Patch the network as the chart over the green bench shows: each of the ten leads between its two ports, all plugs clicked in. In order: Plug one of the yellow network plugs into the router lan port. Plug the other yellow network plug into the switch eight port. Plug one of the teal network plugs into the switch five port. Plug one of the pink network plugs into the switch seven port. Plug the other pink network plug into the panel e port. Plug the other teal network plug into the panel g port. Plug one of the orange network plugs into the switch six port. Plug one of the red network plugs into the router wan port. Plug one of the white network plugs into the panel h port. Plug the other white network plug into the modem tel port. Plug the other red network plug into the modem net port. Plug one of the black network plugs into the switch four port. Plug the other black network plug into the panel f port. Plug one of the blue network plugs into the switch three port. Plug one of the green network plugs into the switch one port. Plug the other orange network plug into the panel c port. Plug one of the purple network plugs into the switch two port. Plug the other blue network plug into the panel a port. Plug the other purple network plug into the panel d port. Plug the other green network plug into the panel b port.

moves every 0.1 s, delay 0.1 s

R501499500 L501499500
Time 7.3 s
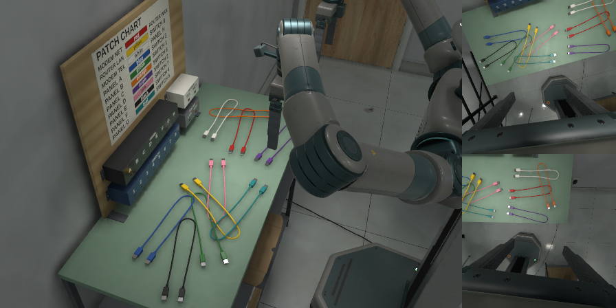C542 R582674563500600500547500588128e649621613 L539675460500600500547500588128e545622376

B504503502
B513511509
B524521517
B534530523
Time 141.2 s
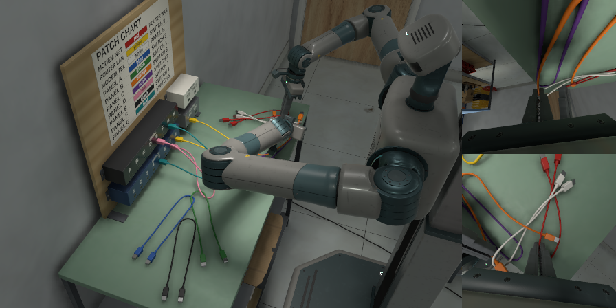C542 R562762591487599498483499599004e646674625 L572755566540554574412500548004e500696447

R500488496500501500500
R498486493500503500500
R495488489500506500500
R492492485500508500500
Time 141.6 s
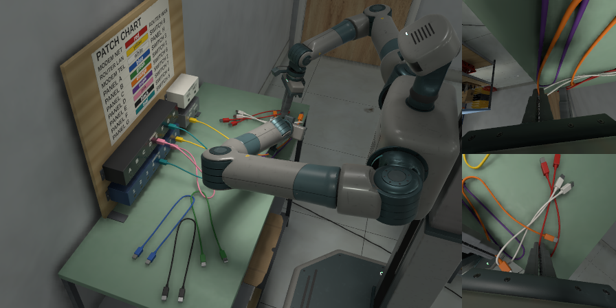C542 R561758589487599499486499599004e645674625 L572755566540554574412500548004e500696447

R492499485500508500500
R493504487500507500500
R496507491
R498507495
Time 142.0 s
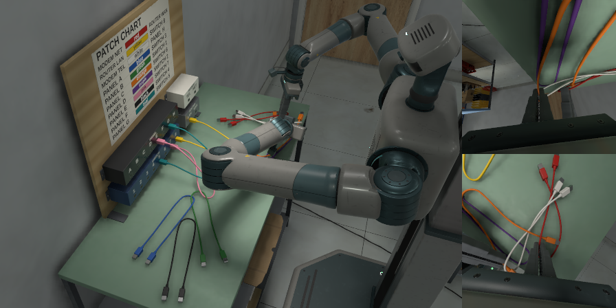C542 R559759585487599500494499600004e640673625 L572755566540554574412500547004e500696447

R500505497500501501500
hold
hold
hold
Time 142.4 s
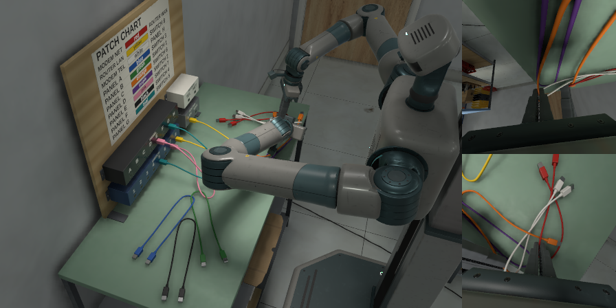C542 R559761585486599500495499600004e640674625 L572755566540554574412500548004e500696447

hold
R500495501500499500500
R501492503500498500500
R501487508500496500500
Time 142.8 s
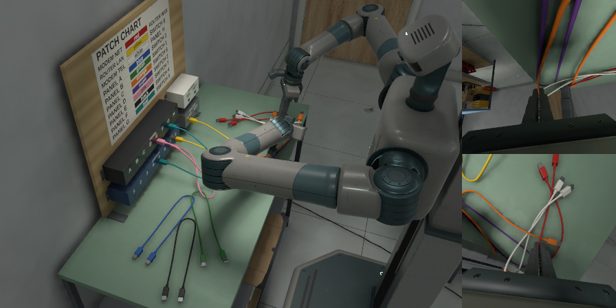C542 R559760585486599500494499600004e640674625 L572755566540554574412500548004e500696447

R502485512500495500500
R503486518500493500500
R503488522500492500500
R498491521500491500500
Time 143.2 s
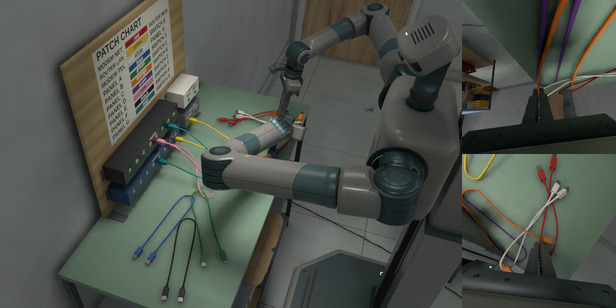C542 R559756591486599498487500599004e645673625 L572755566540554574412500548004e500696447

R491494518501491500500
R482498512501492500500e484495500
R474500507501494500500e474493500
R473503501
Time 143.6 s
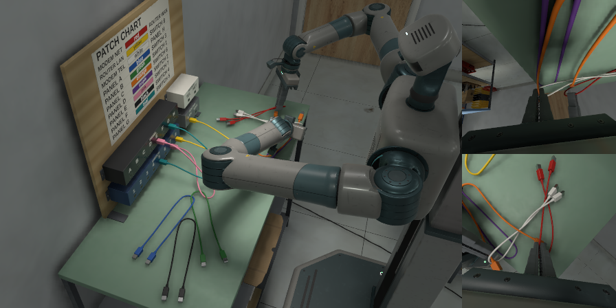C542 R555755596487599497478500597004e642672625 L572755566540554574412500547004e500696447

R475505496
R481509490500501501500
R487512485500504501500
R491512484500505501500
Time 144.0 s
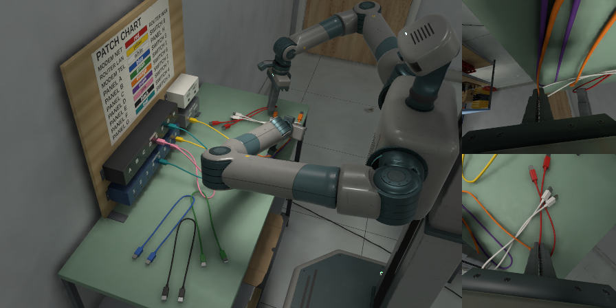C542 R548758594487599498478499598004e634671625 L572755566540554574412500547004e500696447

R495509486500505500500
R497505490
R499502494
hold
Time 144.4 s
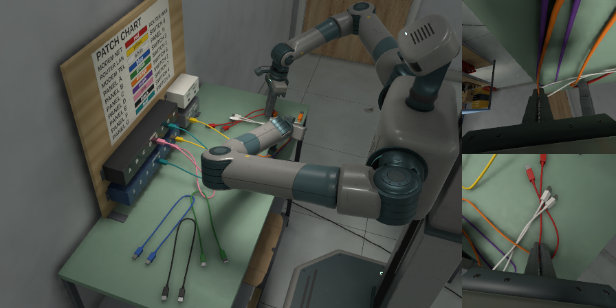C542 R546760591487599498482499598004e631672625 L572755566540554574412500547004e500696447

hold
hold
hold
R500500499500500500516
